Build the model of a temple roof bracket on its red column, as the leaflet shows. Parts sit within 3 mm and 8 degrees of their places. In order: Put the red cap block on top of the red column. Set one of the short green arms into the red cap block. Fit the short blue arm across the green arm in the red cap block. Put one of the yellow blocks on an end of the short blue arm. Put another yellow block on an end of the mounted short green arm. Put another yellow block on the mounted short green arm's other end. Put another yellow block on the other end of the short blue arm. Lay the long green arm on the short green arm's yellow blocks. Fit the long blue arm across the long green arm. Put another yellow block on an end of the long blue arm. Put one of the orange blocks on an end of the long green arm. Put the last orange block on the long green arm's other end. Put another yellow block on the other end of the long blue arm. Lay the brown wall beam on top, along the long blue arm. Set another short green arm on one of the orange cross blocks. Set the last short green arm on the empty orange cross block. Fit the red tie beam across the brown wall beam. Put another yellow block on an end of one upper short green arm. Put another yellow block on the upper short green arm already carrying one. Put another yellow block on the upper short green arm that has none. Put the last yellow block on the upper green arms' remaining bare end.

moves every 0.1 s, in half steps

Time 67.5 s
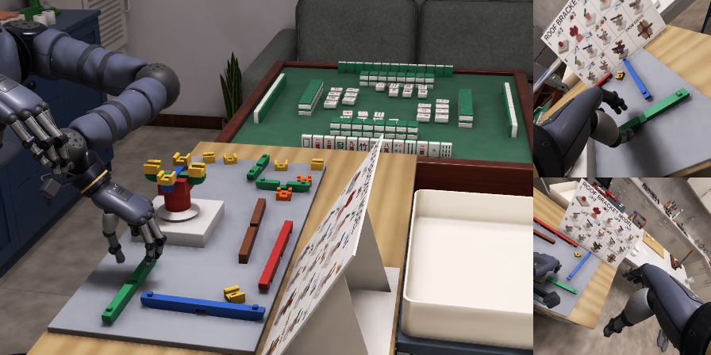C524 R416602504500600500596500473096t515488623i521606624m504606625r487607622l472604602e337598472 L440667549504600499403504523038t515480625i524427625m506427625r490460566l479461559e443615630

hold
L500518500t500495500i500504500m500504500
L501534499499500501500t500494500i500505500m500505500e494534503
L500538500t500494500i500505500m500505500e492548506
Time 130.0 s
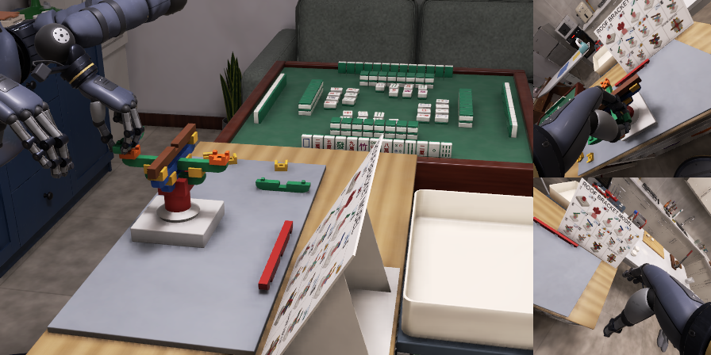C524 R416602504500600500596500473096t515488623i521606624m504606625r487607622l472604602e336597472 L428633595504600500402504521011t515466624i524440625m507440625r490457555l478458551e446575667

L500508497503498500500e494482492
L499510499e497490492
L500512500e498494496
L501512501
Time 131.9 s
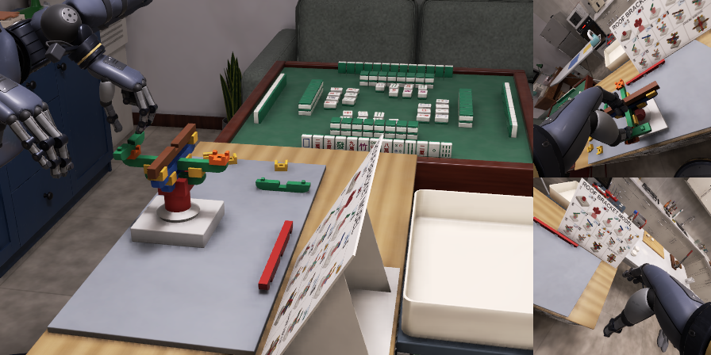C524 R415602504500600500596500473096t515488623i521606624m504606625r487607622l472604602e337598472 L435623599503600501400503505029t515475624i524431625m507431625r490459560l478460554e442565673

L573496556499452499500e484482542
L573506556499452499500l501500504e485486535
L575514555500452500500r500500502l500500502e491498527
L575520555501452499500e494500519
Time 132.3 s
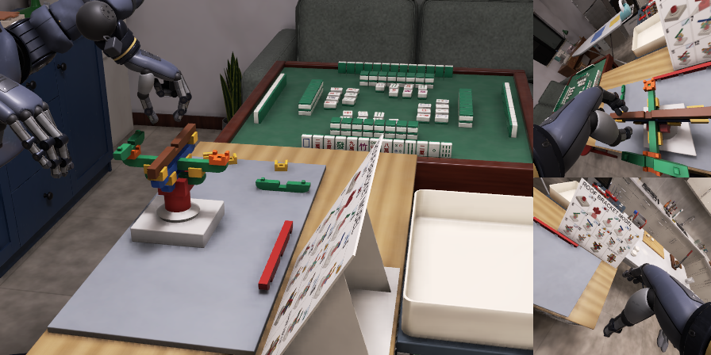C524 R415602504500600500596500473096t515488623i521606624m504606625r487607622l472604602e337598472 L451624611503600501405503469029t515475624i524431625m507431625r490459565l479461559e439562681

L573526556501452499500r500501501e494496513
L572528555500452497500r500501501e501506511
L572532555500452497500e509520508
L572538555501454499500
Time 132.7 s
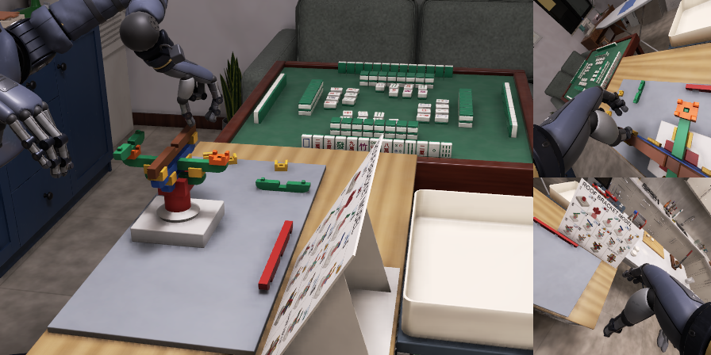C524 R415602504500600500596500473096t515488623i521606624m504606625r487607622l472604602e337598472 L467630623503600502422504437029t515475624i524431625m507431625r490460566l479461560e439564684

L573544553500454500500
L570548550500454500500
L566552549501456499500
L562558548501460499500
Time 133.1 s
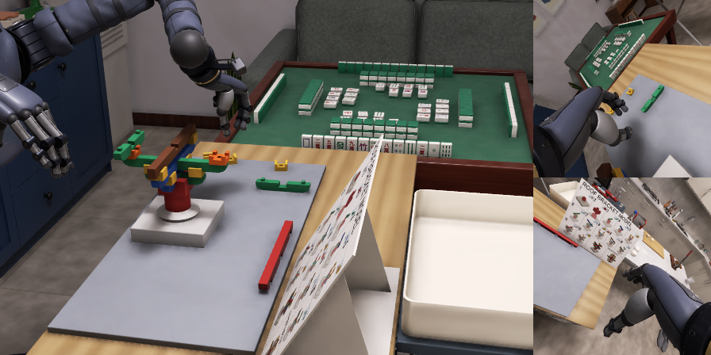C524 R416602504500600500596500473096t515488623i521606624m504606625r487607622l472604602e337598472 L483641635501600504448504415029t515475624i524431625m507431625r490460566l479461560e443572684

L559564545500462497500e518538486
L554572541500464497500
L545578533501470499500
L537582525500478500500
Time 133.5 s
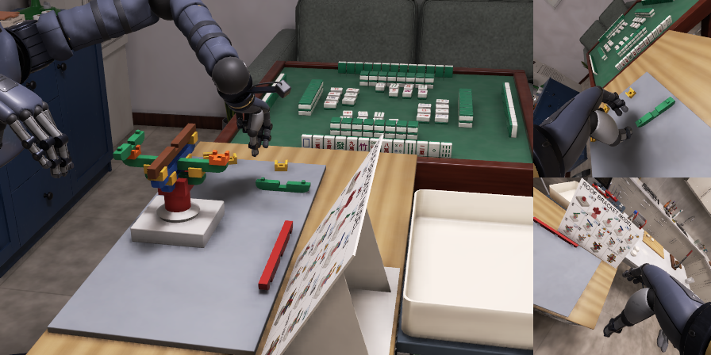C524 R416602504500600500596500473096t515488623i521606624m504606625r487607622l472604602e337598472 L495656643501600504472504404029t515475624i524431625m507431625r490460566l479461560e447582680

L523572516499486499500
L509554508
L501528501501498499500
hold
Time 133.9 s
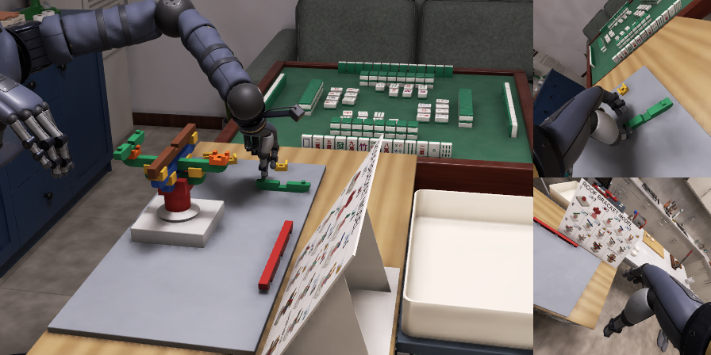C524 R416602504500600500596500473096t515488623i521606624m504606625r487607622l472604602e337598472 L498668646501600504479504402029t515475624i524431625m507431625r490460566l479461560e449590678

hold
hold
L500518503t500496500i500504500m500505500
L501536501t500495500i500505500
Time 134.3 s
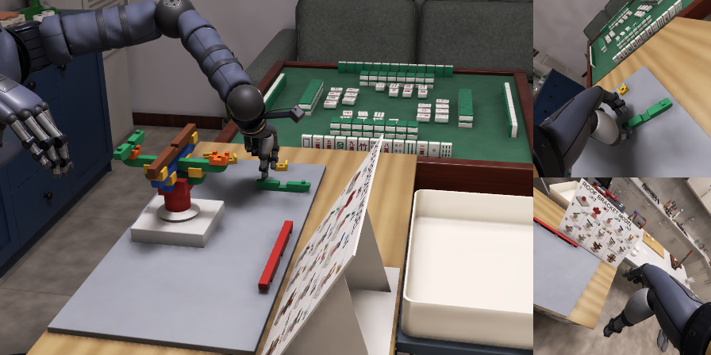C524 R415602504500600500596500473096t515488623i521606624m504606625r487607622l472604602e337598472 L498669646501600504479505402027t515474624i524432625m507432626r490460566l479461560e449591678

L500538500i500505500m500506500
L501530499t500496500i500505500m500506500
L500520500t500496500i500505500m500506500
Lt500496500i500506500m500506500
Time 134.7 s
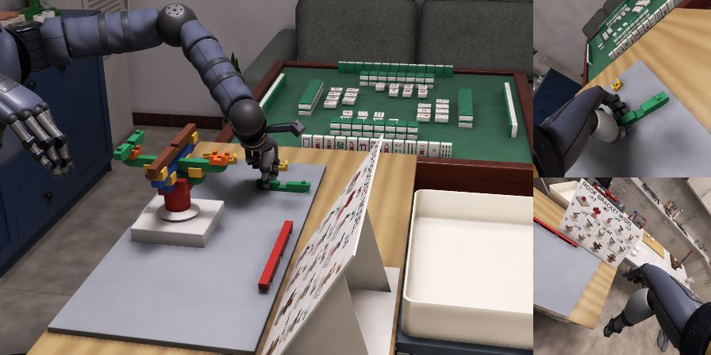C524 R416602504500600500596500473096t515488623i521606624m504606625r487607622l472604602e337598472 L498676646501600505479505402015t515469624i524439626m507440626r490460566l479461560e450595677

L499502501t500501500i500506500m500501500
Lt500497499i499502499m499503498
Lt501489497i499503498m499505497r500500498l500500499
Lt502482495i498505498m499507497r500500497l501500497
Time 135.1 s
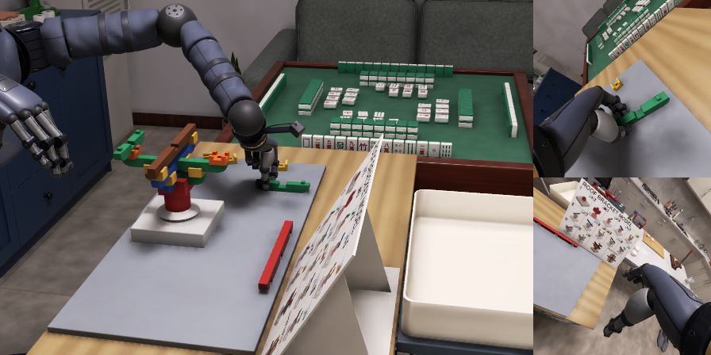C524 R416602504500600500596500473096t515488623i521606624m504606625r487607622l472604602e337598472 L498677646501600504479505402012t515469624i524441625m506442625r490460566l479461559e450595677

L500498500t502481494i498507498m500508497r500500497
L500488500i498508497r500500497l501499497
L499474499500502500500t502484495i499509497m499509496r500500497
L494450489500512500500m499509496r500500497l500500498
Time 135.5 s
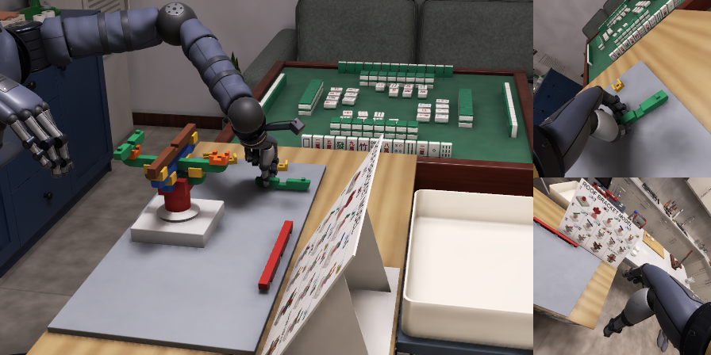C524 R416602504500600500596500473096t515488623i521606624m504606625r487607622l472604602e337598472 L498674646501600504478505402011t515467624i523441625m506441625r490460562l479460556e449594677

L489428476499524499500r500500497l500500498
L483422465500538500500e487446518
L480426460500546500500t501483494r500499497l500499498e485446516
L478432456500550500500e485452513
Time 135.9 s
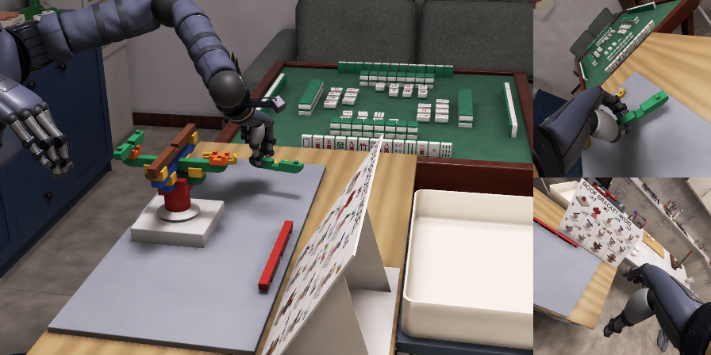C524 R415602504500600500596500473096t515488623i521606624m504606625r487607622l472604602e337598472 L495658639502600504454504411011t515467624i524441625m506441625r490459558l479460553e447583681

L478438456500550500500e485458513
L478444456500548500500r499499499l500499499
L478448456499550501500
L477452454499550501500
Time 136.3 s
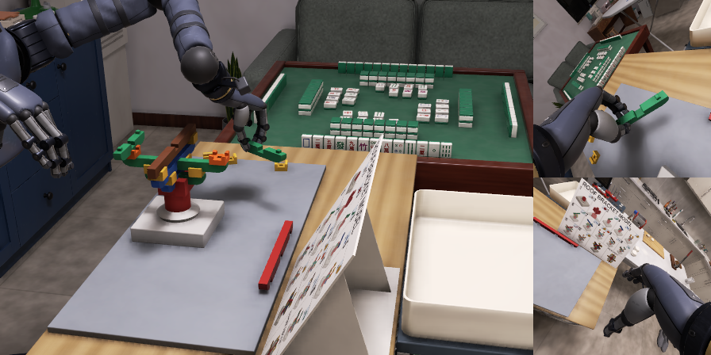C524 R416602504500600500596500473096t515488623i521606624m504606625r487607622l472604602e337598472 L490646629503600503424504435011t515467624i524441625m506441625r490458557l478459552e444575684

L478452456500550500500r500499499l500499499
L478456456500550500500e486474512
L478458456500550500500e486476512
L478462456500548500500e488482513
